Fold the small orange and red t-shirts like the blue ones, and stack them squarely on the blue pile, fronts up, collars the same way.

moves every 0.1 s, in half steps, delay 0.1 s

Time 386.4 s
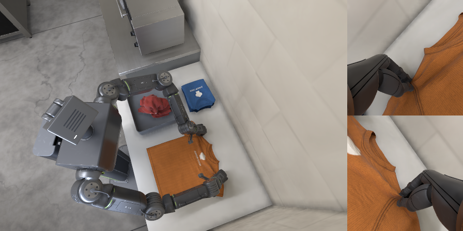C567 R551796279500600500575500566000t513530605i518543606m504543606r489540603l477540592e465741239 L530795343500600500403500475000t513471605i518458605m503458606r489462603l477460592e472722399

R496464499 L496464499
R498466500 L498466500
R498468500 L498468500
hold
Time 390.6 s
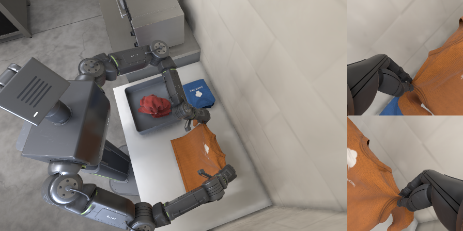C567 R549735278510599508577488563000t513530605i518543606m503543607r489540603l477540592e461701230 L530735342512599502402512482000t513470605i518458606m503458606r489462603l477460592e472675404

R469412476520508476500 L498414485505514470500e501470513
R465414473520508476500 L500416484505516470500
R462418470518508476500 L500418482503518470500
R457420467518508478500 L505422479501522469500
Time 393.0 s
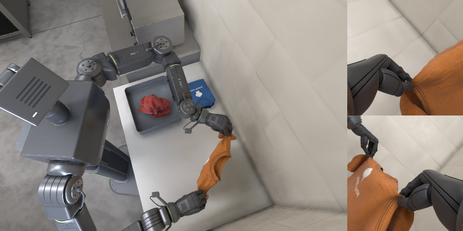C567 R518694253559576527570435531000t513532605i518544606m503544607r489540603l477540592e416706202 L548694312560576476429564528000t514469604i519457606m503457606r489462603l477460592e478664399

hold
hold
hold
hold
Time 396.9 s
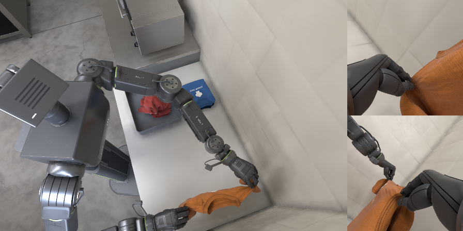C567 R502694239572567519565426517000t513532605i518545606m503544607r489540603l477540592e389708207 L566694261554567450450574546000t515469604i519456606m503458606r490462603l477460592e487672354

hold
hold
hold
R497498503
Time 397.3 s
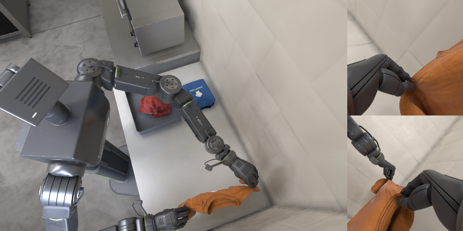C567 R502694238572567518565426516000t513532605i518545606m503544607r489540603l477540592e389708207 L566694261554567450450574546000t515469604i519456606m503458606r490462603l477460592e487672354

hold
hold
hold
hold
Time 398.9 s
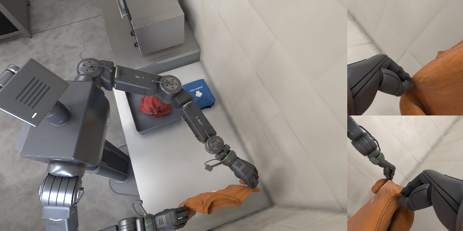C567 R502694239572567518565426516000t513532605i518545606m503544607r489540603l477540592e389709207 L566694261554567450450574546000t515469604i519456606m503458606r490462603l477460592e487672354

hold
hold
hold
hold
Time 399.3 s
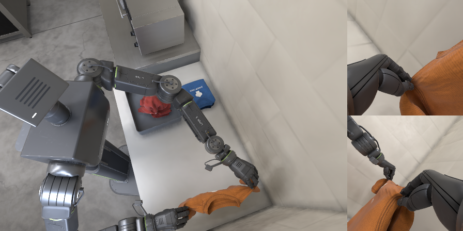C567 R502694239572567518565426516000t513532605i518545606m503544607r489540603l477540592e389709207 L566694261554567450450574546000t515469604i519456606m503458606r490462603l477460592e487672354

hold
R496504501e502508500 L497504503e501506496
R496520501e502524500 L497518503e501520496
R496538501e502542500 L497538503e501538496
R497550503e502554499 L499550504e499552496
R497550503e504554499 L500552502e499554496
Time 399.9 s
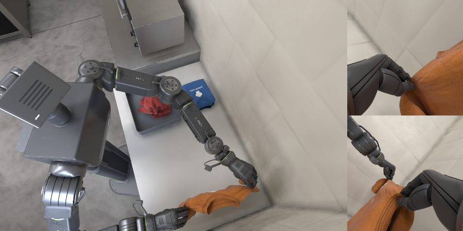C567 R502698238572567518565426516000t513532605i518545606m503544607r489540603l477540592e389711208 L565698261554567450450574546000t515469604i519456606m503458606r490462603l477460592e487675354

R497540503e502542499 L500540502e499542496
Re502524499 Le499526496
hold
hold
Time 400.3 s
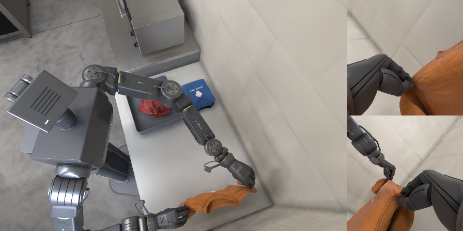C567 R502704239572567518565426516000t513532605i518545606m503544607r489540603l477540592e389719208 L566704261554567450450574546000t515469604i519456606m503458606r490462603l477460592e487682354

hold
L497498503
R498498501
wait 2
Re501484480
Re500454451
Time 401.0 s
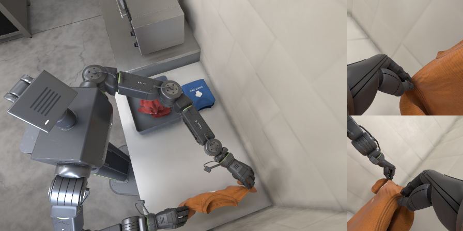C567 R502704239572567518565426516000t513532605i518545606m503544607r489540603l477540592e389719207 L566704261554567450450574546000t515469604i519456606m503458606r490462603l477460592e487682354

Re502428426
Re505412419
Re511408422
Re515408430
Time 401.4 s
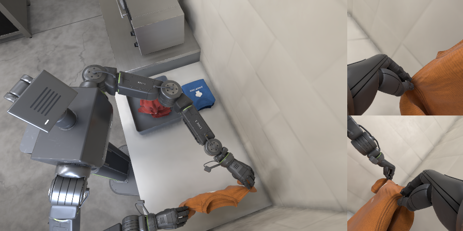C567 R502704238572567518565426516000t513532605i518545606m503544607r489540603l477540592e389710199 L566704261554567450450574546000t515469604i519456606m503458606r490462603l477460592e487682354

Re520410437
Re524410444
Re527410449
Re531402450
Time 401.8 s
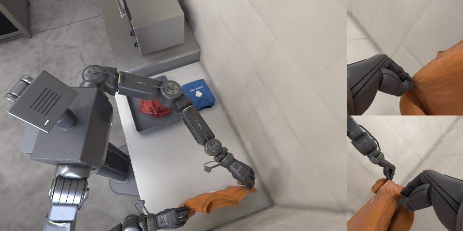C567 R502704238572567518565426516000t513532605i518545606m503544607r489540603l477540592e391696189 L566704261554567450450574546000t515469604i519456606m503458606r490462603l477460592e487682354

R495498503e540398456
R493502513e539418466 L495502511502502499500
R490508524e538448480 L490510522505504497500
R483520543500498500500 L486520542507508496500
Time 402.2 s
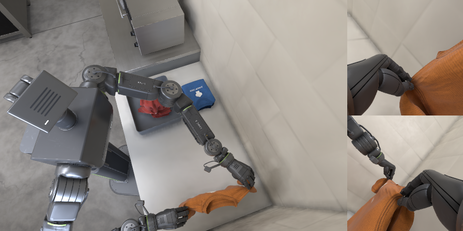C567 R502704238572567518565426516000t513532605i518545606m503544607r489540603l477540592e396682182 L565705261554567450451574546000t515469604i519456606m503458606r490462603l477460592e487682354

R478530556 L480530557510512494500
R474540566500500502500 L477538569512514495500
R473544569499500504500 L474542572512516493500
R474546572 L474546572514516495500
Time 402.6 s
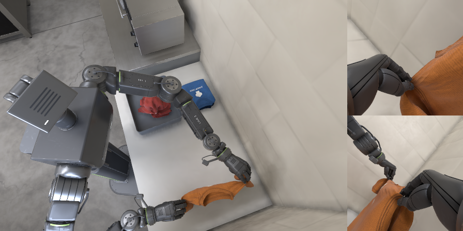C567 R500709245572567518565426516000t513532605i518545606m503544607r489540603l477540592e401681181 L563709268553568450455573551000t515469604i519456606m503458606r490462603l477460592e486684362

R474548572499502504500 L474548572516516496500t506454465i495531480
R474550572499502504500 L475550570519518498500
R474552572499504504500 L475552570519518498500
R474552572499504504500 L477554569521518499500
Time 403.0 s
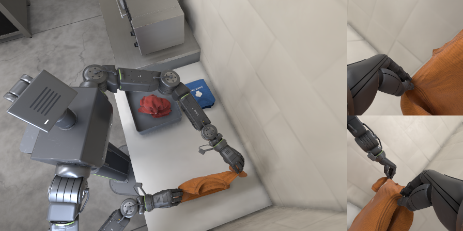C567 R496716256571569516567427516000t513532605i518545606m503544607r489540603l477540592e401696187 L559716279551571451461569561000t515469604i518456606m503458606r490462603l477460592e484687373

R475554570499504504500e491586562 L477556569521516499500
R475554568499504506500e491578562 L478556567519516498500
R474556566e491568562 L476556566519514498500
R474556566500502508500 L476558564517514498500
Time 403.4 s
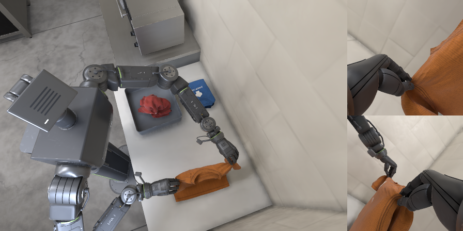C567 R492726268570570514569429514000t513532605i518545606m503544607r489540603l477540592e399713199 L556726290547576455468562572000t515469604i518456606m503458606r490462603l477460592e482688382

R476558564500502508500 L476558564517512498500
R476558564500502510500 L477560562515510498500
R477558562498502510500 L478560563515510498500
R477560560498502510500 L479560561515510498500
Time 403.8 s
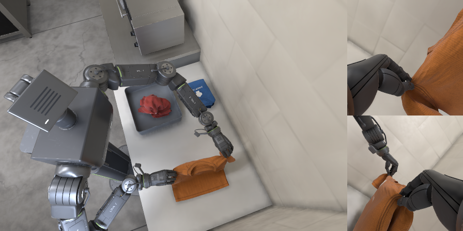C567 R489734276567573513572432514000t513532605i518545606m503544607r489540603l477540592e398720207 L553734298545579458473557578000t516469604i518456606m503458606r490462603l477460592e479690387

R477560560498502510500 L479562561515510498500
R476560558500500510500 L477562560515508498500
R476560558500500510500e493530554 L477564560515508498500
R476562558500500510500e493526554 L477562558515510498500
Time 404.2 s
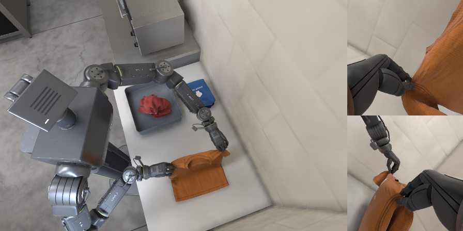C567 R486745286563577511576436513000t513532605i518545606m503544607r489540603l477540592e395728218 L549745309545581463478550584000t516469604i518456606m503459606r490462603l477460592e474695392

R477562558498502510500e494526556 L479562559515510498500
R477562558498502510500e494524558 L477564558515508498500
R477562558498502510500e494522556 L477564558515508498500
R476562558499502512500 L478564556515506498500
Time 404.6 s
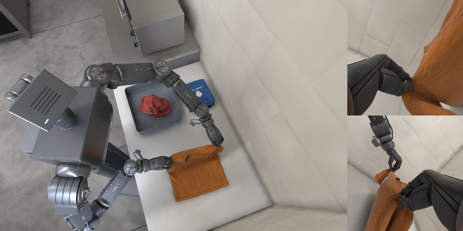C567 R483754294560580510578439513000t513532605i518545606m503543607r489540603l477540592e394731225 L546753317544583467483544588000t516469604i518456606m503459606r490462603l477460592e472697394

R478562556499502514500 L478564554515504498500
R478564554498502516500 L478564554513502497500
R478564554498502518500 L478564554513500497500
R478564554498502518500 L479564552513502499500
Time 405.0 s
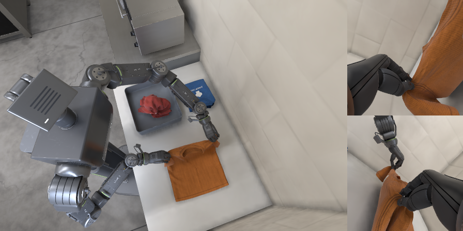C567 R480764303554583508582445513000t513532605i518545606m503543607r489540603l477540592e393734234 L543764326544585472486538591000t516469604i518456606m503459606r490462603l477460592e468701397

R479562552498502518500 L479564551513502497500
R479562552498502516500i496468481e520512546 L479564551513502497500
R479562552498502516500 L479564552513500497500m501507495
R478560556498502516500 L478562554513500497500i495534479m501505497
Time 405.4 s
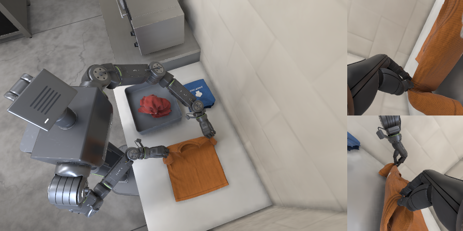C567 R476774312547588506587453512000t513532605i518545606m503543607r489540603l477540592e394736243 L540774334545586477487532594000t516466604i519454607m504468600r490462603l477460592e464705397

R479560559498502518500 L477562558513500497500
R477558560498500518500 L475560560513500499500
R478556563498500518500 L475556562510498500500
R476552564497500520500 L477552562510498500500
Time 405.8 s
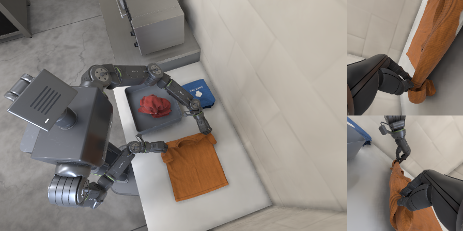C567 R473784321539592505591461512000t513532605i518545606m503543607r489539603l477540592e396737252 L537784343546587483487526596000t516466604i519454607m504469600r490462603l477460592e460709398

R476550564497500520500 L476550564510496502500
R477542558500500518500e522498555 L480542557510496502500
R482532547499500514500e525498539 L482532547508496502500
R489518530 L487520530
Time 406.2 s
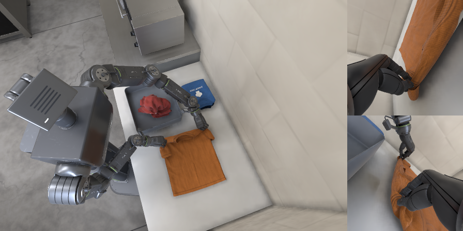C567 R470792331530595503595470512000t513532605i518545606m503543607r489539603l477540592e398737263 L534792354546588487486521597000t516466604i519454607m504469600r490462603l477460592e457711398

hold
R495502505501498502500
hold
hold
